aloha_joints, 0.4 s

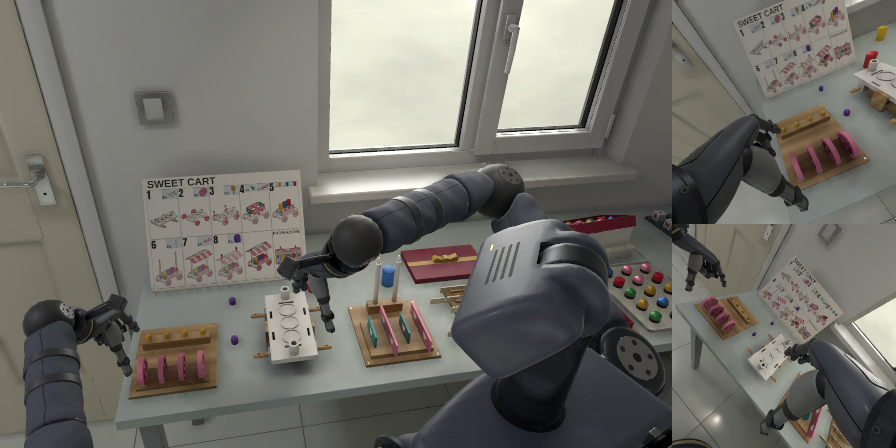R joints 116 8 -85 107 81 -96 97, 436 70 281, 0 0 -100, 100 0 0, 96, tips 15 -12 123, 21 106 124, 4 106 125, -13 107 122, -28 104 102. L joints 71 52 -58 60 98 -67 -12, 661 367 118, -11 -32 -94, -95 31 0, 72, tips 15 12 123, 15 -105 124, 6 -44 75, -9 -40 66, -21 -39 60. Torso joints 577. Base. Camera -158 381 868, 73 -43 -53, -50 -87 2
[1.240, 0.905, -1.008, 1.046, 1.711, -1.167, -0.207, 0.75, 0.015, 0.012, 0.123, 0.015, -0.105, 0.124, 0.006, -0.044, 0.075, -0.009, -0.040, 0.066, -0.021, -0.039, 0.060, 2.028, 0.147, -1.487, 1.863, 1.407, -1.678, 1.700, 1.00, 0.015, -0.012, 0.123, 0.021, 0.106, 0.124, 0.004, 0.106, 0.125, -0.013, 0.107, 0.122, -0.028, 0.104, 0.102, 0.577, 0.000, 0.000, 0.000]

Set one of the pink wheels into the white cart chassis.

[1.289, 0.877, -1.090, 0.992, 1.722, -1.134, -0.251, 0.75, 0.015, 0.012, 0.123, 0.015, -0.106, 0.124, 0.006, -0.043, 0.074, -0.009, -0.040, 0.066, -0.021, -0.039, 0.060, 2.028, 0.147, -1.486, 1.862, 1.408, -1.678, 1.699, 1.00, 0.015, -0.012, 0.123, 0.021, 0.106, 0.124, 0.004, 0.106, 0.125, -0.013, 0.107, 0.122, -0.028, 0.104, 0.102, 0.577, 0.000, 0.000, 0.000]
